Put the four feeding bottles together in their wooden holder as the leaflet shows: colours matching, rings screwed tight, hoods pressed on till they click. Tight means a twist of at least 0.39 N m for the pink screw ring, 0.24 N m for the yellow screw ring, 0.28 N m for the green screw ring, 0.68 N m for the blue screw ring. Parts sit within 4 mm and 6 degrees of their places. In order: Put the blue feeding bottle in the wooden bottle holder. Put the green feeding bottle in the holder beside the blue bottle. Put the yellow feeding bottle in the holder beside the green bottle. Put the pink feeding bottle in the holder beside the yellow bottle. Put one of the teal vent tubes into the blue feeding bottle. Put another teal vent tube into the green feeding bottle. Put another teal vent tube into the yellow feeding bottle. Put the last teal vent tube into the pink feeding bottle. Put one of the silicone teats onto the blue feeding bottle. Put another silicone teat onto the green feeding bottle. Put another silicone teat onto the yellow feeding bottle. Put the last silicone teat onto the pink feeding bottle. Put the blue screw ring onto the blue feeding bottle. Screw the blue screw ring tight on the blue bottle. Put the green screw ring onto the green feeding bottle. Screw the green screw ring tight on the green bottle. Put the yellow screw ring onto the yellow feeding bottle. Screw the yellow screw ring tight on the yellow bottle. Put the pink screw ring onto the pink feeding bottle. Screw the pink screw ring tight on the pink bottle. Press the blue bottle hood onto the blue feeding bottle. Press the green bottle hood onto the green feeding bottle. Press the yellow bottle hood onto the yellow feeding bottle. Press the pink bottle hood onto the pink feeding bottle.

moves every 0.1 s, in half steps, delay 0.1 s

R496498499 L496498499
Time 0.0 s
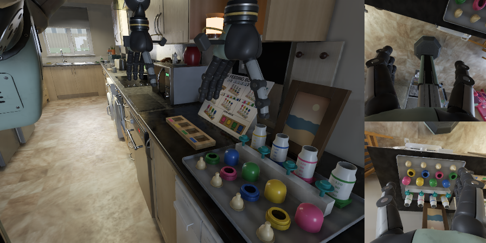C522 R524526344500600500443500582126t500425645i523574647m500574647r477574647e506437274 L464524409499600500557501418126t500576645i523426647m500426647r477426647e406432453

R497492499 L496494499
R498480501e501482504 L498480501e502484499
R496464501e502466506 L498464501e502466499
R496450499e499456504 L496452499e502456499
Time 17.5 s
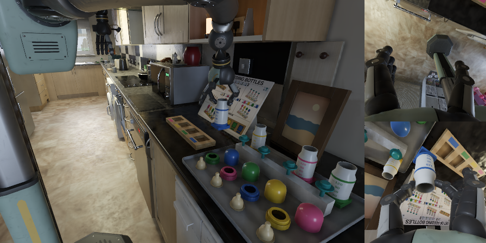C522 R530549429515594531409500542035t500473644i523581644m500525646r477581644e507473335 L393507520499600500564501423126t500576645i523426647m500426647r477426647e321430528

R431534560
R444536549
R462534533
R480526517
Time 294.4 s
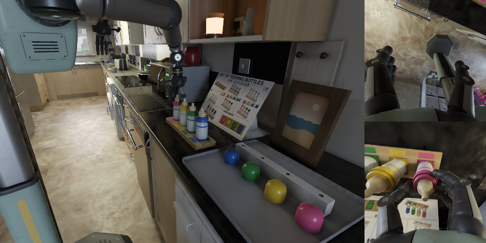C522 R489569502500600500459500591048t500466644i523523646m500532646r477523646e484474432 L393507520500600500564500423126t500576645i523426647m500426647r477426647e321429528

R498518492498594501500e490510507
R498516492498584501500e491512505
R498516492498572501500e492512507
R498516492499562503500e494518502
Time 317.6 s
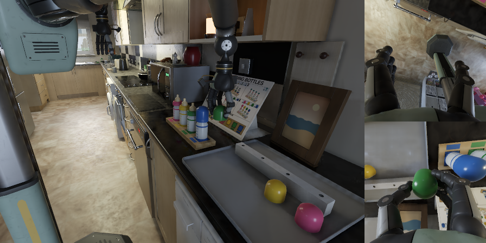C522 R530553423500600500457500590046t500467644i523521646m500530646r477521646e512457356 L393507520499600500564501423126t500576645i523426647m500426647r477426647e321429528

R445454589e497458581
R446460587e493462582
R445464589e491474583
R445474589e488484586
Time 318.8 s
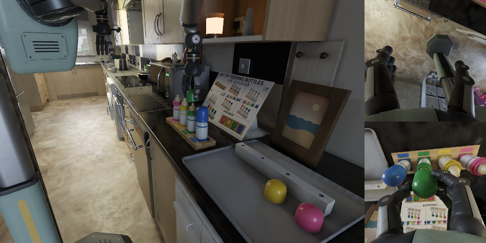C522 R507550462500600499457501590045t500467644i523521646m500530646r477521646e507450393 L393507520499600500564501423126t500576645i523426647m500426647r477426647e321429528

hold
R497498499
hold
hold
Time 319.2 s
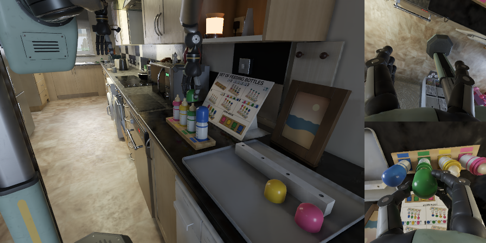C522 R507550462500600499457500590045t500467644i523521646m500530646r477521646e507450393 L393507520499600500564500423126t500576645i523426647m500426647r477426647e321429528

hold
R500498494
R502498493
hold
R499500496
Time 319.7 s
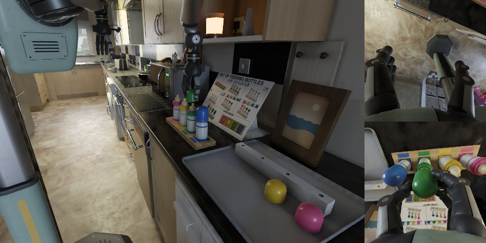C522 R507550461500600499457500590045t500467644i523521646m500530646r477521646e507450393 L393507520499600500564501423126t500576645i523426647m500426647r477426647e321429528

hold
hold
R501522497502500499500
R503546497504500501500
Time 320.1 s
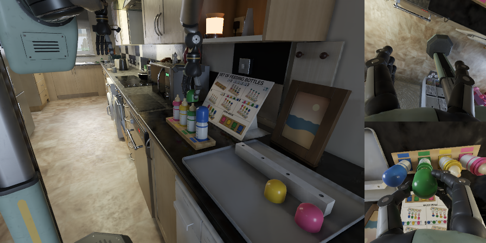C522 R507552462500600500457500590045t500467644i523521646m500530646r477521646e507451393 L393507520500600500564500423126t500576645i523426647m500426647r477426647e321429528

R503550495
R501540496
R499522498
hold
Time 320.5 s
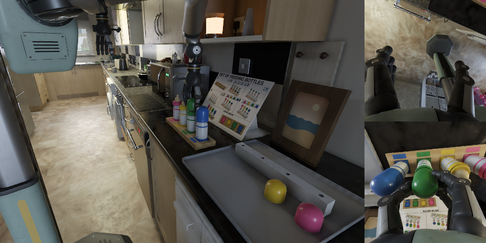C522 R508561461499600501457499590047t500467644i523521646m500531647r477521646e508457393 L393507520499600500564501423126t500576645i523426647m500426647r477426647e321429528

hold
hold
hold
hold
hold
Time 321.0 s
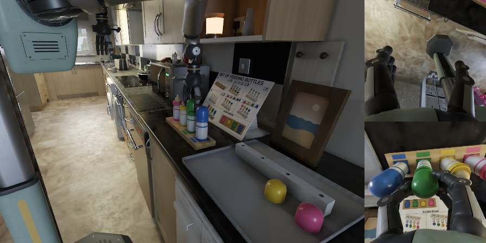C522 R508561462499600501457499590048t500466644i523522646m500532647r477522647e508457393 L393507520499600500564501423126t500576645i523426647m500426647r477426647e321429528

hold
R501500496
R501504496499500498500
R499508496
R499510496
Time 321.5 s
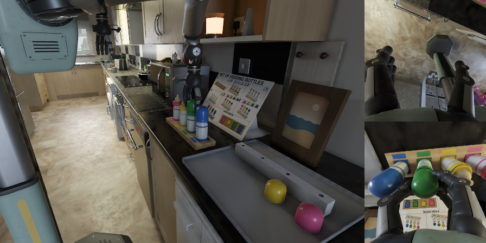C522 R508562461500600501457499590048t500466644i523522646m500532647r477522647e508457394 L393507520499600500564501423126t500576645i523426647m500426647r477426647e321429528

R499510496
R499510496
R499510496
R499514496
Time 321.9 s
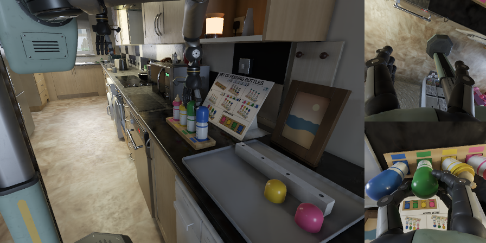C522 R508563461500600501457499590048t500466644i523522646m500532647r477522646e508458394 L393507520500600500564501423126t500576645i523426647m500426647r477426647e321429528

R499518496e497504509
R499518496e498504507
hold
hold
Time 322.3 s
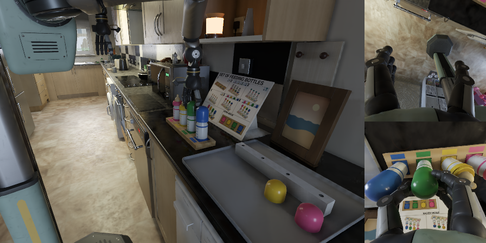C522 R508564462501600502457499590048t500465644i523521646m500531646r477521646e508458394 L393507520500600500564500423126t500576645i523426647m500426647r477426647e321429528

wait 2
R500508494t500521495i500489497m500489498r500490497
R501500496t500507499i500496499m500496499r500497499
R499500496t500499500i500501500m500501500r500500501
R499500496r500501500
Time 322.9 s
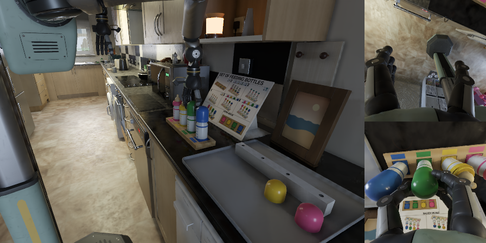C522 R508563462500600501457499590050t500465644i523522646m500532646r477522646e508458394 L393507520499600500564501423126t500576645i523426647m500426647r477426647e321429528

Ri500501500
R498498494t500499500i500501500m500501500r500501500
Rt500497500i500503500m500503500r500503500
Rt500493500i500510500m500507500r500510500
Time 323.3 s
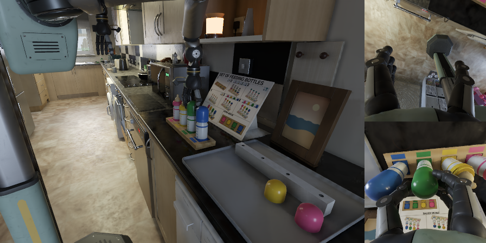C522 R508563461500600501457499590053t500463644i523523646m500534646r477523646e508458394 L393507520499600500564501423126t500576645i523426647m500426647r477426647e321429528

Rt500491500i500518500m500509500r500518500
Rt500494500i500521499m500506500r500521499
Rt500498501i500511500m500502500r500511500
R499490498i500503500m500499500r500503500
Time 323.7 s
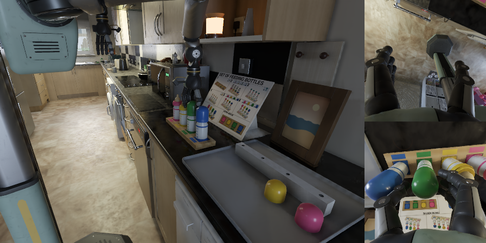C522 R508563461500600501457499590068t500456644i523541646m500541646r477541646e508458394 L393507520499600500564501423126t500576645i523426647m500426647r477426647e321429528

R499468498t500502500i500498500r500498500
R501448496t500503500i500498500
R501438491t500502500
R508442479
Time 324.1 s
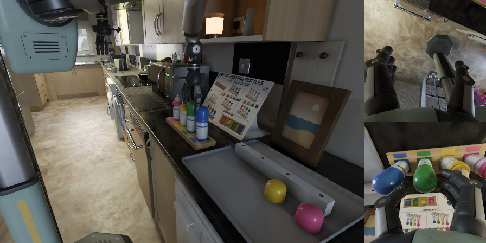C522 R508556461500600501457499590066t500457645i523541646m500540647r477541646e508453391 L393507520499600500564501423126t500576645i523426647m500426647r477426647e321429528

R525456452
R540472428e512480431
R548488413e512488425
R550500406e510498425
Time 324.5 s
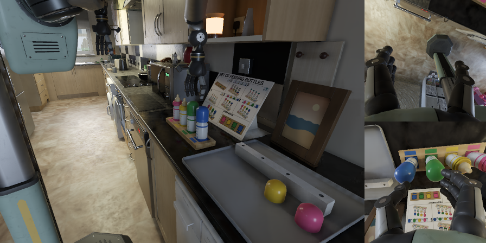C522 R514547450500600501457499590065t500458645i523541646m500540647r477541646e510448377 L393507520500600500564500423126t500576645i523426647m500426647r477426647e321429528

R552508406e507506424
R552512406e505512423
R548514409e501510430
R548518409
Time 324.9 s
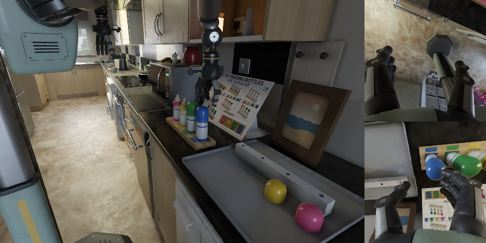C522 R526549430500600501457499590065t500458645i523541646m500540647r477541646e511450359 L393507520499600500564501423126t500576645i523426647m500426647r477426647e321429528

R547520411
R548522409
R548524409
R547526409e492530448
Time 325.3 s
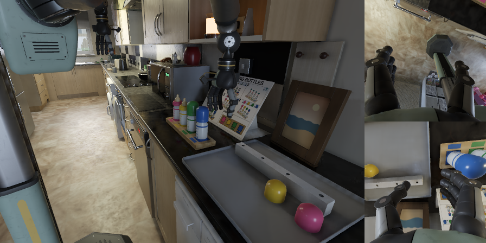C522 R536554410500600501457499590065t500458645i523541646m500540647r477541646e509454345 L393507520499600500564501423126t500576645i523426647m500426647r477426647e321429528

R548530409e492530454
R549530411497500499500e492528463
R546530414e493534464
R545534412
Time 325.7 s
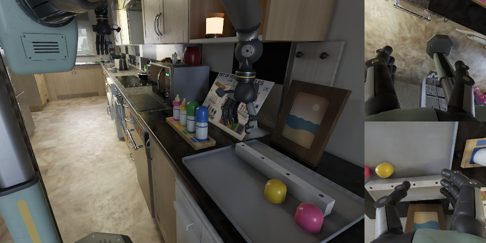C522 R547561391500600501457499590065t500458645i523541646m500540647r477541646e507462334 L393507520499600500564501423126t500576645i523426647m500426647r477426647e321429528

R545536412
R545536416e494528481
R543540419e498532486
R538542423e499530496
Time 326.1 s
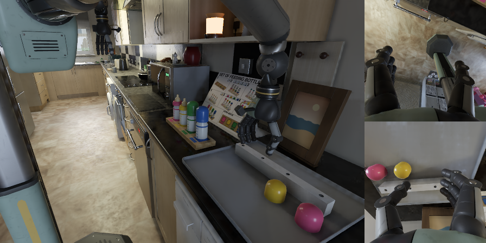C522 R558570373500600501457499590065t500458645i523541646m500540647r477541646e505468329 L393507520499600500564501423126t500576645i523426647m500426647r477426647e321429528

R533544433e506524504
R526542450e508522512
R516534470
R506522486
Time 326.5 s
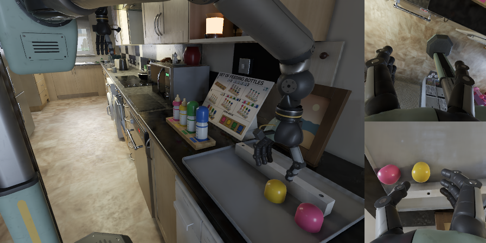C522 R565580360499600501457499590065t500458645i523541646m500540647r477541646e505472331 L393507520499600500564501423126t500576645i523426647m500426647r477426647e321429528

R499508496
hold
hold
hold
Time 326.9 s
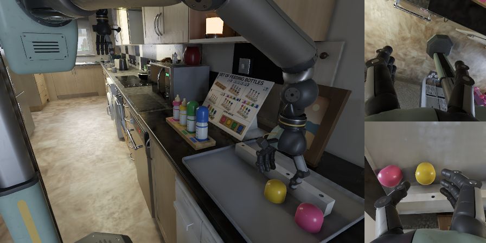C522 R565582359500600501457499590065t500458645i523541646m500540647r477541646e506473331 L393507520499600500564501423126t500576645i523426647m500426647r477426647e321429528

hold
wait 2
R494498502
R495496504
hold
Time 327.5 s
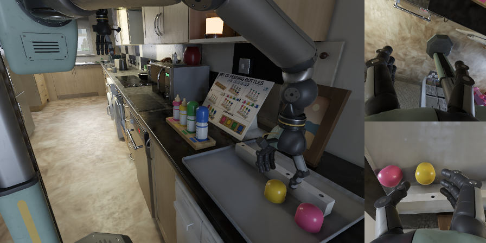C522 R565582359500600501457499590065t500458645i523541646m500540647r477541646e506473331 L393507520499600500564501423126t500576645i523426647m500426647r477426647e321429528

hold
R496516499
R495532497497498499500
R495544497
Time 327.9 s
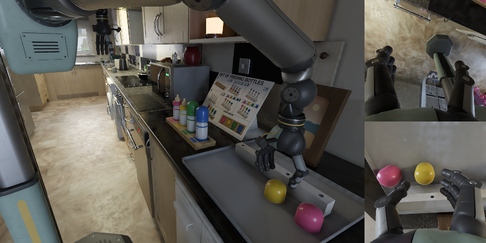C522 R565584359500600501457499590065t500458645i523541646m500540647r477541646e506474332 L393507520499600500564501423126t500576645i523426647m500426647r477426647e321429528

R497544499
R497534499
R497522499
R497510499
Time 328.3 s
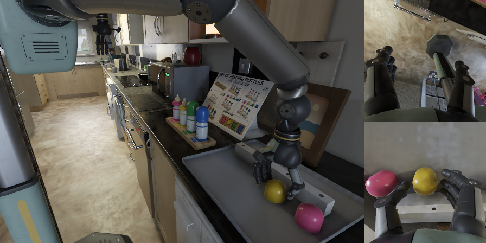C522 R565593359500600500456500590065t500458645i523541646m500540647r477541646e507478335 L393507520499600500564501423126t500576645i523426647m500426647r477426647e321429528

hold
hold
hold
hold
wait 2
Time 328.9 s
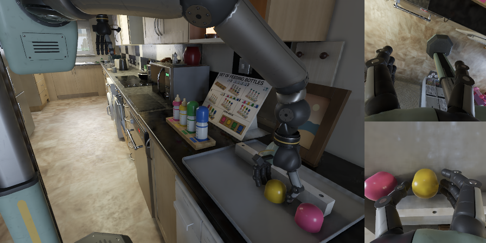C522 R565594359500600500456500590065t500458645i523541646m500540647r477541646e507479335 L393507520499600500564501423126t500576645i523426647m500426647r477426647e321429528

R498498501500502500500t500503500i500496500m500496500r500496500
Rt500505500i500495500m500495500r500495500
Rm500495500r500495500
Rt500505500i500495500m500495500r500495500
Rt500505500i500495500m500495500r500495500
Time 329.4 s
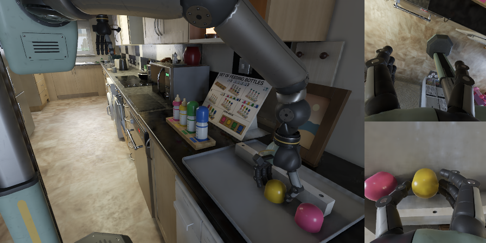C522 R565594359500600500457500590057t500462645i523536646m500536647r477536646e507479336 L393507520499600500564501423126t500576645i523426647m500426647r477426647e321429528

Rt500505500m500495500r500495500
Rt500501500i500496500m500499500r500495500
Ri500496501r500495501
Rt500499500i500496501
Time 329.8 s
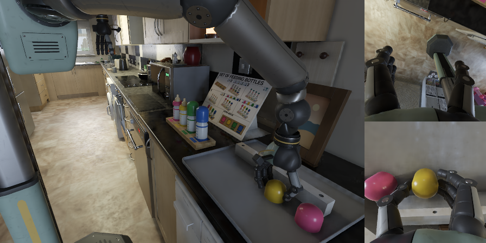C522 R565594359500600500457500590052t500464645i523532646m500534647r477531646e507479336 L393507520499600500564501423126t500576645i523426647m500426647r477426647e321429528

Ri500495500r500495500
R496492501i500494500r500494500
R495472504i500494500r500494500
R492448509i500495500r500494500
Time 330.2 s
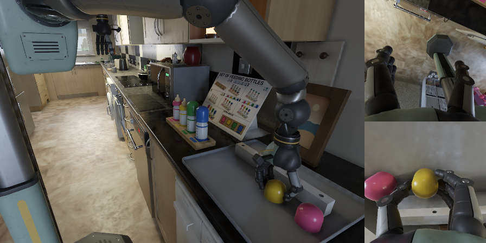C522 R565593359500600500457500590053t500463645i523526647m500534647r477525647e507478335 L393507520499600500564501423126t500576645i523426647m500426647r477426647e321429528

R481430525i500494500r500500499
R471420547t500506499i500497499m500498500r500497499
R464422564t500517497i500494498m500492499r500492498e500464494
R458432572t500527492i500489496m500487497r500487496
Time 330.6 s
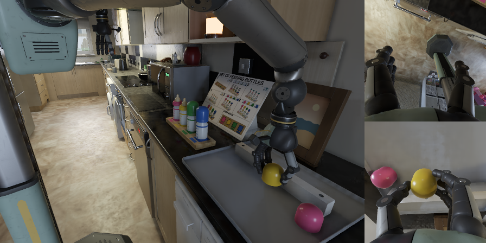C522 R561578367501600500457500590052t500463645i523523647m500533647r477523647e505470330 L393507520499600500564501423126t500576645i523426647m500426647r477426647e321429528

R455440582501500502500t500528491i500486495m500486497r500485495
R452446585t500528491i500485495m500485496r500483495
R451452583t500526492i500485495
R450454585
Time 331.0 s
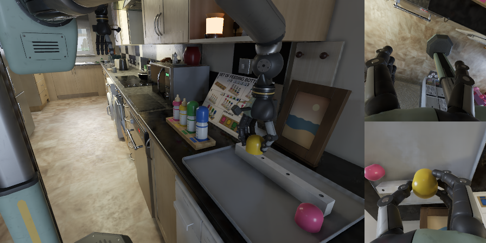C522 R551565384500600500457500590046t500467644i523522646m500531646r477522646e506466332 L393507520499600500564501423126t500576645i523426647m500426647r477426647e321429528

R450458587
R450462587e516476551
R448462592e516464562
R450464592e514464569
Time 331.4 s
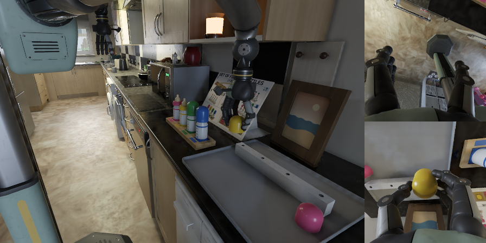C522 R541556403501600500457501590046t500467644i523522646m500530646r477522647e509461343 L393507520499600500564501423126t500576645i523426647m500426647r477426647e321429528

R449468590e511466572
R447468590e508466577
R446472589e505474576
R447474590e503482581
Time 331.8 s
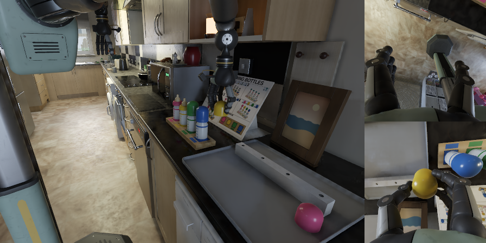C522 R530550423501600499457501590046t500467644i523522646m500530646r477522647e511454358 L393507520499600500564501423126t500576645i523426647m500426647r477426647e321429528

R448476592e498476585
R446478593e491470589
R448480592e487478590
R447484590503500501500e484490589
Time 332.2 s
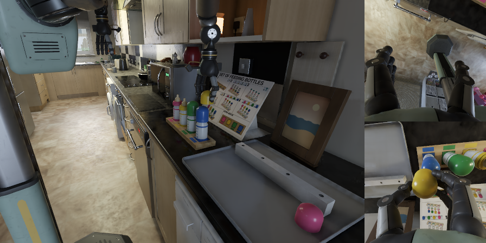C522 R519545443500600499457501590046t500467644i523522646m500530646r477521647e510449377 L393507520499600500564501423126t500576645i523426647m500426647r477426647e321429528

R445486591
R446490589
R448496592
R449502590
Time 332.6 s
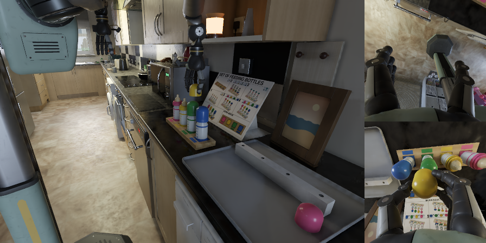C522 R508543464500600500457500590046t500467644i523522646m500530646r477521647e505449396 L393507520499600500564501423126t500576645i523426647m500426647r477426647e321429528

R455510577e464508583
R461520563
R474526538
R488524516
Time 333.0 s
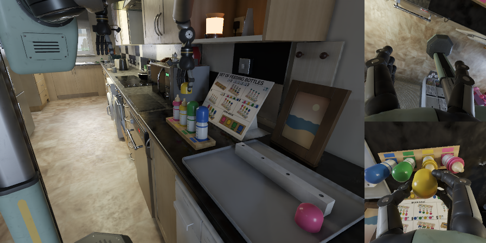C522 R499546481500600499457500590046t500467644i523522646m500530646r477521647e499451411 L393507521499600500564501423126t500576645i523426647m500426647r477426647e321429528

R497516503
hold
hold
hold
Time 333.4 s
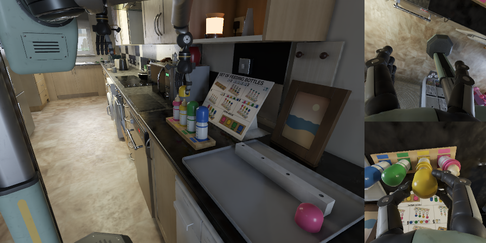C522 R498549482500600500457500590046t500467644i523522646m500530646r477521647e499453412 L393507520499600500564501423126t500576645i523426647m500426647r477426647e321429528

hold
hold
R501498496
R502498493
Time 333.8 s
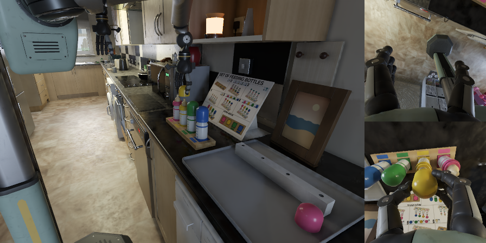C522 R498549483500600500457500590046t500467644i523522646m500530646r477521647e499453412 L393507520500600500564500423126t500576645i523426647m500426647r477426647e321429528

R502498493
hold
hold
hold
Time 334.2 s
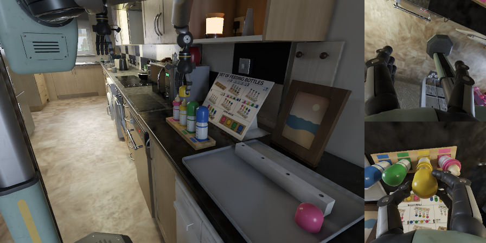C522 R498549482500600500457500590046t500467644i523522646m500530646r477521647e499453411 L393507520499600500564501423126t500576645i523426647m500426647r477426647e321429528

R501514496
R502528493
R500540494
R500542494
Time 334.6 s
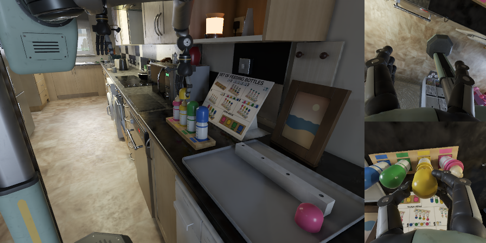C522 R498555482500600500457500590046t500467644i523522646m500530646r477522647e499456412 L393507520500600500564500423126t500576645i523426647m500426647r477426647e321429528

R500536494
R499524496
R499510496
R499502496
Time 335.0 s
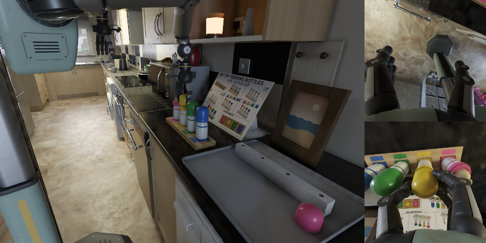C522 R498560482500600500457500590048t500466644i523522646m500531646r477522647e500460412 L393507520499600500564501423126t500576645i523426647m500426647r477426647e321429528

hold
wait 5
R499500496
R499504496
R499508496
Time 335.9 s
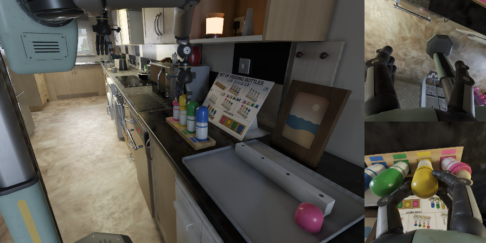C522 R498561482500600500457500590048t500466644i523522646m500531646r477522647e500460413 L393507520499600500564501423126t500576645i523426647m500426647r477426647e321429528

R501510496
R501510497
R499510498
R499514496
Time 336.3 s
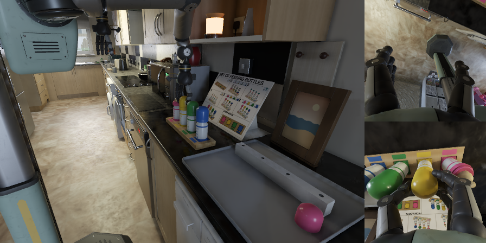C522 R498563482500600501457499590048t500466644i523522646m500531646r477522647e500462413 L393507520500600500564500423126t500576645i523426647m500426647r477426647e321429528

R501514496
R501518496
R499518496
hold
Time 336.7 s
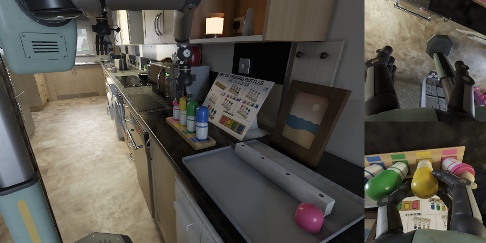C522 R498564482500600501457499590048t500465644i523522646m500531646r477522647e500462413 L393507520500600500564500423126t500576645i523426647m500426647r477426647e321429528

hold
hold
R500508494t500516497i500492498m500492499r500492498
R500502494t500502500i500499500m500499500r500499500
R501500496t500499500i500501500m500501500r500501500
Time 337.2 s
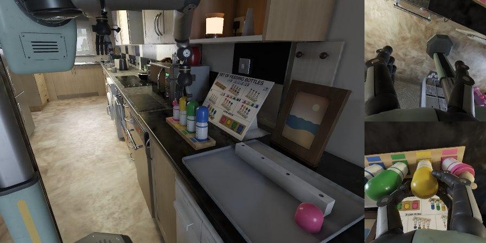C522 R498563482500600500457500590049t500465644i523522646m500531646r477522647e500462413 L393507520499600500564500423126t500576645i523426647m500426647r477426647e321429528

hold
R498500494t500499500i500501500m500501500r500501500
Ri500501500m500501500r500501500
Rt500496500i500504500m500504500r500504500
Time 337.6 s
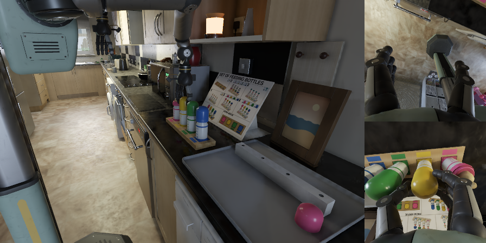C522 R498563482500600500457500590053t500463645i523524646m500533646r477524647e500462413 L393507520499600500564501423126t500576645i523426647m500426647r477426647e321429528

Rt500491500i500513500m500509500r500513500
Ri500520500r500519499
Rt500495500i500516500m500505500r500516499
Rt500499500i500507500m500501500r500507500
